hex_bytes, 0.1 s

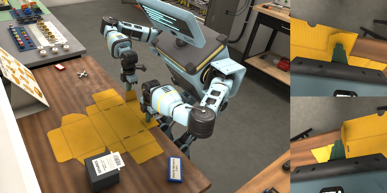R -51 818 1054, 0 100 1, 52 1 -85, 0. L 61 867 870, -1 100 0, 52 0 -85, 0. Base. Camera 1688, 3 63 77, 100 -5 0

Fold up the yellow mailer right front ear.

808890826800800800FFF800800800800800800FFF800800800
